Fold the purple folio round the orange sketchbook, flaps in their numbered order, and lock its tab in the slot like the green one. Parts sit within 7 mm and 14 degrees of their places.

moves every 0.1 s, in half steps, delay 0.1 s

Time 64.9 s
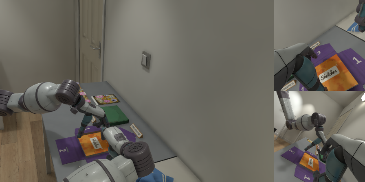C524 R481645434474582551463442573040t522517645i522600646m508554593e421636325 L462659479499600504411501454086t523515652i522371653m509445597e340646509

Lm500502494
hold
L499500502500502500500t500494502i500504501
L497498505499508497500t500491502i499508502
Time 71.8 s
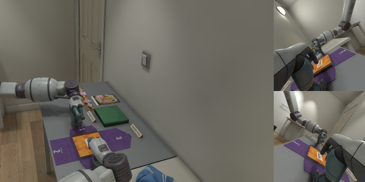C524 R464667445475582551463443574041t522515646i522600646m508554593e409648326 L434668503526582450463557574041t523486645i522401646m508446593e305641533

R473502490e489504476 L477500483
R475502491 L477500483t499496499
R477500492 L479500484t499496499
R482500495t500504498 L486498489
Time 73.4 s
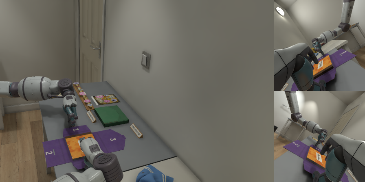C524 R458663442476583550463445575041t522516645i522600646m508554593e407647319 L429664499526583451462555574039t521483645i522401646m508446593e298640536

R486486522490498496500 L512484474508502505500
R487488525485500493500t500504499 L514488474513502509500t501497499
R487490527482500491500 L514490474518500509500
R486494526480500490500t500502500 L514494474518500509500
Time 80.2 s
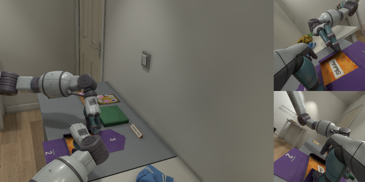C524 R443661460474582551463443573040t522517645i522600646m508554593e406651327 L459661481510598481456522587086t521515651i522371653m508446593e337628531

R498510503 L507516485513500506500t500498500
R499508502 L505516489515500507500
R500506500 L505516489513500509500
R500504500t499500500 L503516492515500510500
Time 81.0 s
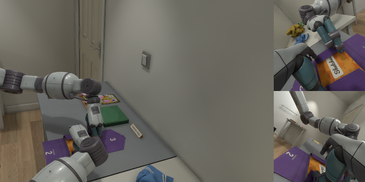C524 R442663461474582551463443573039t522517645i522600646m508554593e405652327 L460668479500600500455500589084t521513651i522371653m508446593e344624529

L500500500500500500500t501498500
Rt500499500 Lt501496501
Lt501495501
Lt501497501
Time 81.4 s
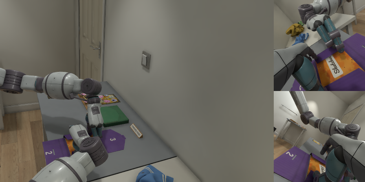C524 R442663461474582551463443573040t522517645i522600646m508554593e405652327 L460668479500600500455500589082t522511652i522371653m508446593e344624529

Lt500498500
Rt501499501
hold
hold
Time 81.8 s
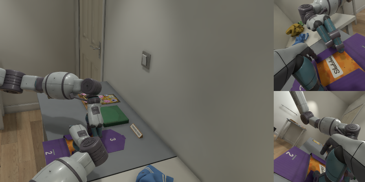C524 R442663461474582551463443573040t522517645i522600646m508554593e405652327 L460668479500600500455500589080t522509652i522371653m508446593e344624529

hold
hold
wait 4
Rt500498499
hold
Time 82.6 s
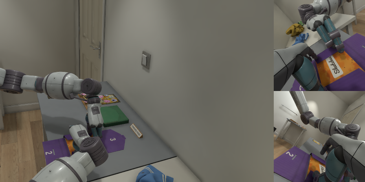C524 R442663461474582551463443573040t522517645i522600646m508554593e405652327 L460668479500600500455500589080t522509652i522371653m508446593e344624529

hold
hold
hold
hold
Rt501499501
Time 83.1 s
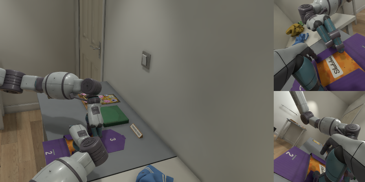C524 R442663461474582551463443573040t522516644i522600646m508554593e405652327 L460668479500600500455500589080t522509652i522371653m508446593e344624529

hold
Lt499499500
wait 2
Rt500499500
hold
R499498497t501500500
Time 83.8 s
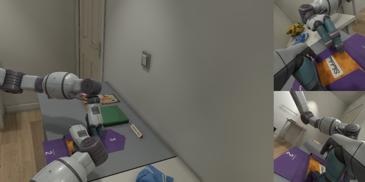C524 R442663461474582551463443573040t522516645i522600646m508554593e405652327 L460668479500600500455500589080t522509652i522371653m508446593e344624529

R499492494498502499500t501500500
R496482488495506497500t500499500
R490472482489510495500t499500500
R486468481483516494500
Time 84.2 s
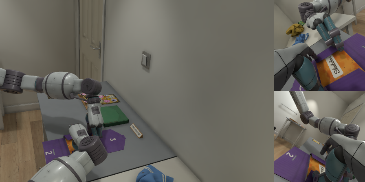C524 R442660458478585548465447577040t522516645i522600646m508554593e405650323 L460667479500600500455500589080t522509652i522371653m508446593e344624529

R481476485480522494500
R475488491481528497500
R473496494482530498500 Lt500500501
R472498499481532497500
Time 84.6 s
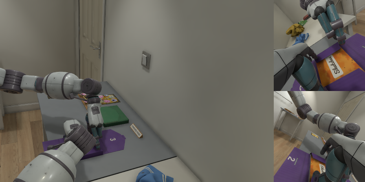C524 R438657456487591540477459588040t522517645i522600646m508554593e406647314 L460667479500600500455500589080t522509652i522370653m508446593e344624529

R472500499481532497500 Lt501500500
R471502501481532497500
R472502499481532497500
R472500499482532495500 Li499501500
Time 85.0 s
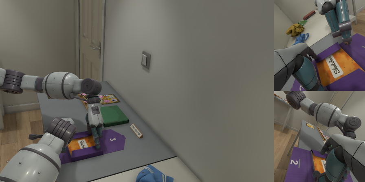C524 R432658455498597526501474597040t522517645i522600646m508554593e405647313 L460667479500600500455500589080t522509652i522370653m508446593e344624529

R474502500485532498500 Li499502500
R477502499492534497500 Li499503500
R479502496499536497500 Li500504501
R479502496504538498500 Li500505501
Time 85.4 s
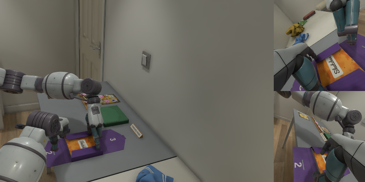C524 R428658454504598519522480596040t522517645i522600646m508554593e399652315 L460668479500600500455500589079t522509652i521372652m508446593e344624529

R482504495505538496500 Li500506502
R481504497506536494500 Li501507502
R481506497506536494500 Li501507502
R479506496508536495500 Li501506502
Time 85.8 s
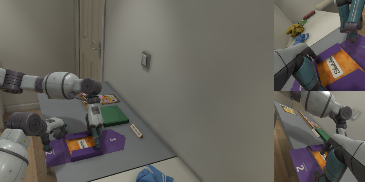C524 R424658453512597521546475585040t522517645i522600646m508554593e386661318 L460667479500600500455500589076t522509652i522378654m508446593e344624529

R479508496510536492500 Li501505501
R480510494510534488500
R480514494512532484500
R480514494515530481500
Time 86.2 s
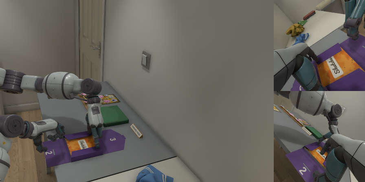C524 R420660452524594524564466569040t522517645i522600646m508554593e367670320 L460667479500600500455500589074t522509652i522384656m508446593e344624529

R480516494513530480500 Li500501501
R482514495513530480500
R481516497512530481500 Li500500501
R482516498511526483500 Li500499499
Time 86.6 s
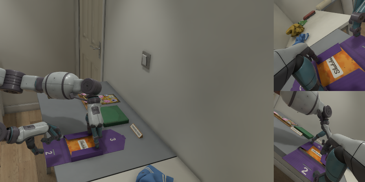C524 R417662451541587527572451549040t522517645i522600646m508554593e342676323 L460667479500600500455500589073t522509652i522384656m508446593e344624529

R487512499509520487500e426506512 Li500498499
R492506497505512492500e458502506 Li500496498
Re481500504 Li499491497
R499504502 Li499487496
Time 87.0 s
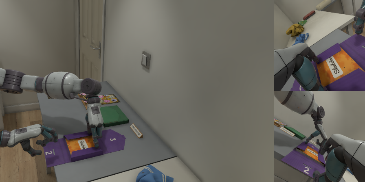C524 R415663451551582526573443537040t522517645i522600646m508554593e331676325 L460668479500600500455500589072t522509652i523386657m508446593e344624529

Li499485495
Li500485495
Li500486495
Li500488495
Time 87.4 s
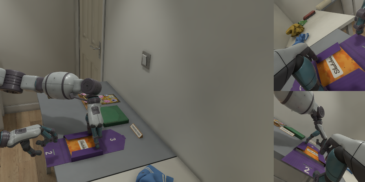C524 R415663451551582526573443537040t522517645i522600646m508554593e331676325 L460667479500600500455500589078t522509652i522375654m508446593e344624529

Li500490496
Li500491496
hold
Lt499500500
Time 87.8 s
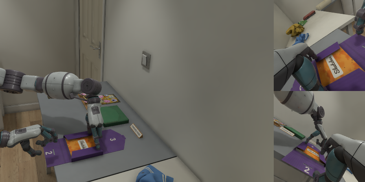C524 R415663451551582526573443537040t522517645i522600646m508554593e331676325 L460667479500600500455500589081t522509652i522369652m508446593e344624529

hold
Li500495498
hold
Li500496499
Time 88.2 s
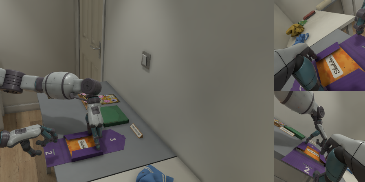C524 R415663451551582526573443537040t522517645i522600646m508554593e331676325 L460667479500600500455500589082t522509652i522368652m508446593e344624529

Li500498499
Lt500499500
Li500501501
Li500503501
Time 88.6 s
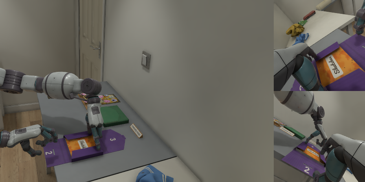C524 R415663451551582526573443537040t522517645i522600646m508554593e331676325 L460667479500600500455500589083t522509652i522365651m508446593e344624529

Li500504501
Li500503501
hold
Lt501500500i500497499
